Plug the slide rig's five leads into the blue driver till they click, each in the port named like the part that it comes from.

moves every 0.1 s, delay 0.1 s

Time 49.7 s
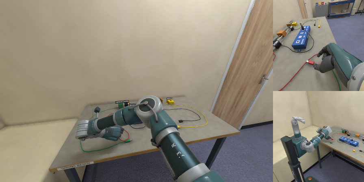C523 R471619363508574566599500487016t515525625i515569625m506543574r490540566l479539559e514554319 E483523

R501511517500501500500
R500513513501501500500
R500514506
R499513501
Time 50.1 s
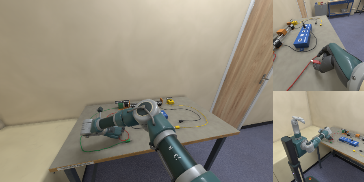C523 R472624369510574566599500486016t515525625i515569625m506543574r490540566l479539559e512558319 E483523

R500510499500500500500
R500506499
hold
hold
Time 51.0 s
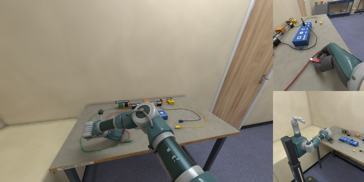C523 R472628369509574566599500486009t515530625i516565625m506543574r490540566l479539559e512560319 E483523

Rt500505500
Rt500505500i500495500
Rt500505500i500495500
Rt500502499i500499499
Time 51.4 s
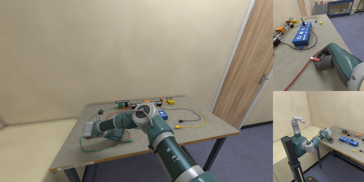C523 R472628369509574566599500486003t515534625i516561626m506543574r490540566l479539559e512560319 E483523

Rt501516495i502485495m500500499r500501499l500501499
Rt503529488i505473488m500500497r500500497l500500498
Rt504536482i507465482l501500497
Rm500500497r500500497l501500497
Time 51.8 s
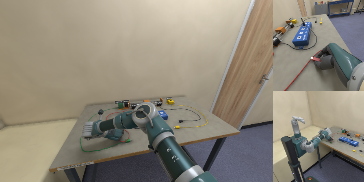C523 R472628369510574566599500486000t515537625i516559625m506544572r490540564l479539557e512560319 E483523

Rm500500497r500500497
Rm500500497r500500497l500500498
Rm500500497r500500497l500500498
hold
Rm500500497r500501497l500501498
R499497499
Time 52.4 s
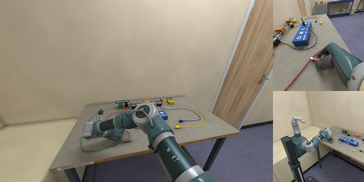C523 R472628369510574566599500486000t515537624i516559625m506544567r490540559l479539554e512560319 E483523

R499493499499499499500m500500497l500501498
R501485499497496497500r500501499
R503478500495494494500
R507474503492491491500m500501498r499501499l500501499
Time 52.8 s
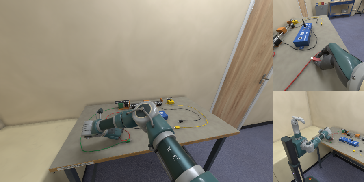C523 R472625369509576565599498489000t515537624i516559625m506544564r490541557l478541552e512558319 E483523

R512473505489487488500
R519475507487484486500
R525478510485482484500r500502499
R527481511484480482500
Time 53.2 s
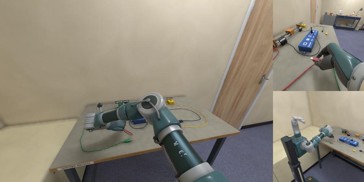C523 R479613371512584553597478512000t515537624i516559625m506545562r490542556l478542551e521546319 E483523

R528483511483480482500
R528484511483480482500
R528484512484480481500
R528486513484479481500
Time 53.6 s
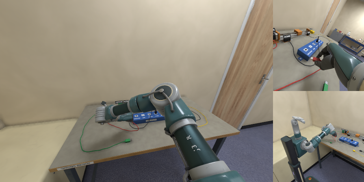C523 R491606376523591535580462547000t515537624i516559625m506545562r490543556l478542551e531537318 E483523

R528490514483479482500
R528493515483480482500e525494498
R528494516483480482500e530505502
R528495516483479482500e533511503
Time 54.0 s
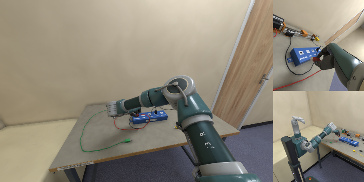C523 R504602383539590522550460577000t515537624i516559625m506545562r490543556l478542551e542534317 E483523

R528496516484479482500e532512502
R525498516484479482500e527513501
R521499519484480483500e521513501
R515502523484480486500
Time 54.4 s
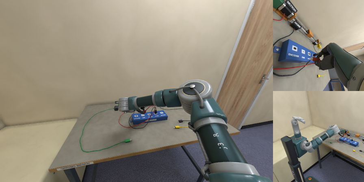C523 R515601389554583515518471594000t515537624i516559625m506545562r490543556l478542551e552538318 E483523

R509504526485481489500
R507507525488483493500
R507511521490487497500
R511513515493492501500
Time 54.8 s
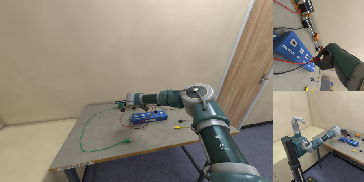C523 R521603400564576513488493599000t515537624i516559625m506545562r490543556l478542551e555541318 E483523

R513513509496496504500
R513511503499498504500
R510507500500499504500
R505503499
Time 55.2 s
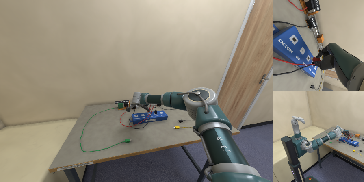C523 R526609405560579512481500598000t515537624i516559625m506545562r490543556l478542551e560545318 E483523

R502501499
hold
hold
hold
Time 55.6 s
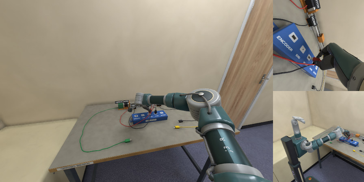C523 R528610405559580512480499598000t515537624i516559625m506545562r490543556l478542551e561545318 E483523

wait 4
R499502501499499500500
R498505502
R498506502
R499505501500500501500
R500505499
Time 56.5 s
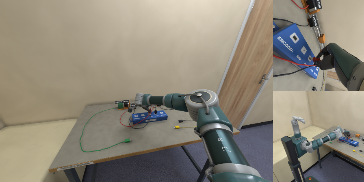C523 R527612406559580512479500598000t515537624i516559625m506545562r490543556l478542551e560547318 E483523

R501504499
R503503499
R504503499500500499500
R501504499501500495500
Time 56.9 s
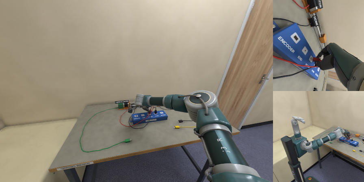C523 R528613406558581512479500598000t514538624i516559625m506545562r490543556l478542551e560548319 E483523

R497506498502500490500e487508505
R493507497504500487500e485513506
R492508496506500486500
R496507496504500491500
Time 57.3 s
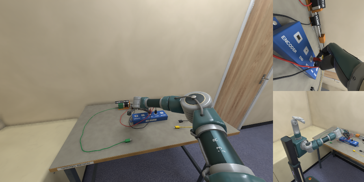C523 R526614407569571516479498598000t512538624i516560626m506545562r490543556l478542551e554550321 E483523

R500505497501500496500
hold
hold
R501505495501501500500
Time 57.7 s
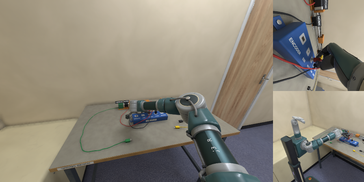C523 R526614406573566518479496598000t511539623i516560626m506545562r490543556l478542551e553551321 E483523

R502507493503501501500
R502510493504500501500
R503514494504500501500
R503516494503501501500
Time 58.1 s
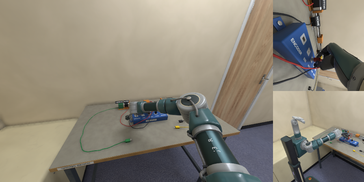C523 R525615406572566523479490597000t510540623i515561626m506545562r490543556l478542551e555551321 E483523

R504518495502501500500
R504519495501500500500
R504518495500500501500
Rt514526488
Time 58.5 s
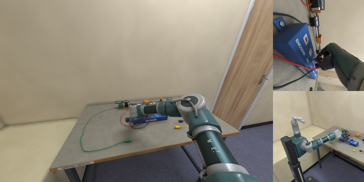C523 R525617406571565526479484596000t503546620i516563626m506545562r490543556l478542551e555553322 E483523

hold
hold
R500504495i504478487
hold
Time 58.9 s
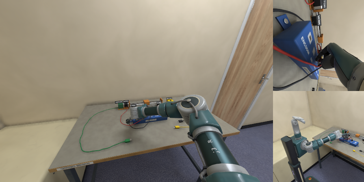C523 R526620405571566526479484597000t498555615i518546621m506547562r490543556l478542551e555553321 E483523

hold
R500501493
R500498492
R501492492
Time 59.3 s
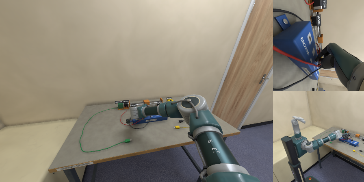C523 R526619404571566526479484597000t498556614i518545622m506547562r490543556l478542551e556552320 E483523

R501485491500501499500
R501482492t517514495i502491494
R500483498t510512494i500499500
R500489500t506482509i495524513m500497512r500497510l501497509
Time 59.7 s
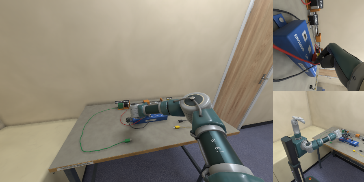C523 R527613403571565526480484597000t509558615i521530613m506547562r490543556l478542551e557549320 E483523

Rt506484509i496520512
Rt505485508
Rt506491504i498510505
Rt506495504i498508504r500500501
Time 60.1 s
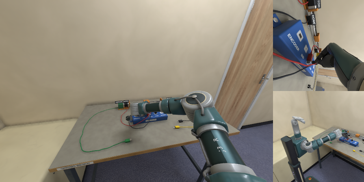C523 R527612403571566525480485597000t508551621i519540621m506544573r490540565l479538559e558548319 E483523

hold
hold
Rt508494502i498508503
hold
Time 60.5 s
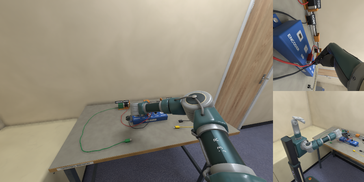C523 R527612403571566525480485597000t507548623i518543623m506545574r490540566l479539560e558548319 E483523

hold
Ri499507503
Rt507495502
Ri500508503
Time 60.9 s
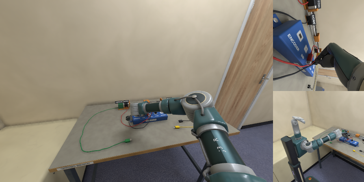C523 R527612403571566525480485597000t507548622i518542622m506544574r490540566l479539560e558548319 E483523

Rt507500500i501504502m500499499r500500498l500501498
R499498499501501501500t506497501i500506502l500501499
R499496499501502502500t505489502i499513503r500500499
R499494499502505504500t504479503i500522504m500500501r500500501l500500501
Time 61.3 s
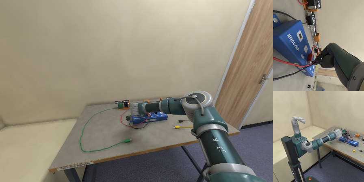C523 R527611403571566525481484597000t508548621i519543623m506543573r490540564l479539558e558548319 E483523

R498491498503508506500t503478502i500526503r500500502
R497490498504511508500t504483502i499521502
R497488499506513511500t502493500i498508499
R497487499507516513500
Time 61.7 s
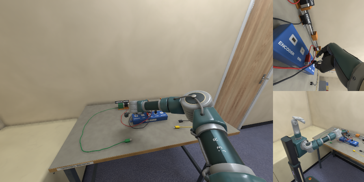C523 R526608403566572519496478597015t512526624i518569627m506543574r490540566l478539559e556548320 E483523

R497489497507517514500t501500500i498499499
R497491497507518515500t501500500
R498494497507519515500
R498495496508520515500t501500500
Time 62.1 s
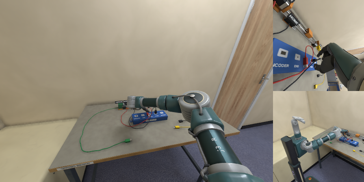C523 R524604402553584512526470592016t514525624i516569626m506543574r490540566l478539559e554549320 E483523

R498496496508520515500i499500500
R498497496508519516500
R498497496508519516500
R499497495508520516500
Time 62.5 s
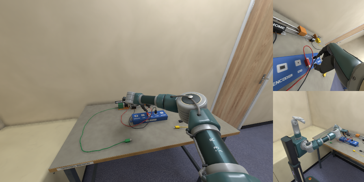C523 R523604401535593510558470576016t514525624i515569626m506543574r490540566l478539559e553550321 E483523

R498498495508520516500
R499498495508519516500
R499498495508519516500
R499499495507519515500
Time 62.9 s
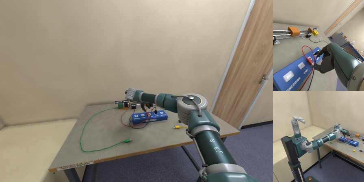C523 R522603399515598514583479552016t514525624i515569626m507543574r490540566l478539559e554552321 E483523

R499501496507518514500
R500502497506516513500
R500502497505513511500
R500502497504509508500
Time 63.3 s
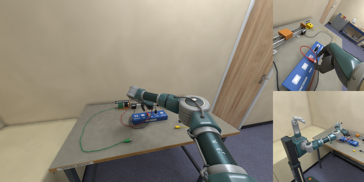C523 R521604399500598522596494527016t514525624i515569626m507543574r490540566l478539559e555554321 E483523

R500502498503506505500
hold
R499500499500501501500
hold
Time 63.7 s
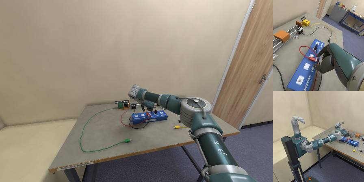C523 R521605399495597526598500519016t514525624i515569626m507543574r490540566l478539559e556555321 E483523

hold
R500499498
hold
hold
hold
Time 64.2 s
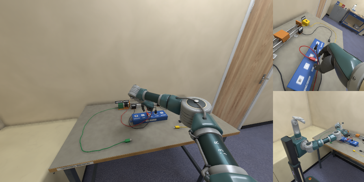C523 R521605399495597525598500519016t514525624i515569626m507543574r490540566l478539559e556555321 E483523

R497507503500498500500
R495515506500495499500
R495517506500495499500
R497512503501497500500
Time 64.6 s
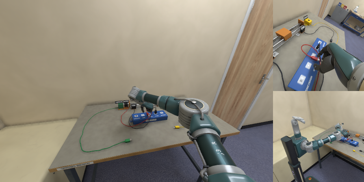C523 R520610401494597525597500524016t514525624i515569626m507543574r490540566l478539559e555557321 E483523

R499508500
R499506499
R498505498
R497504498
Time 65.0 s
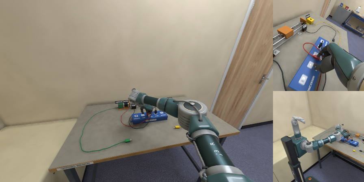C523 R519613401494597525597500525016t514525624i515569626m507543574r490540566l478539559e555559322 E483523

R496502498
R494500497
R493500497t501500500
R493500497i500499499
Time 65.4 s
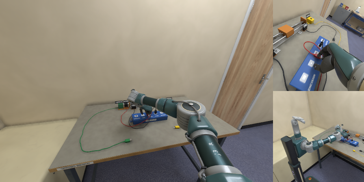C523 R517614401494596526597500525016t514525624i515569626m507543574r490540566l478539559e553559322 E483523

R494501497
R495500497
R494498497
R494497497
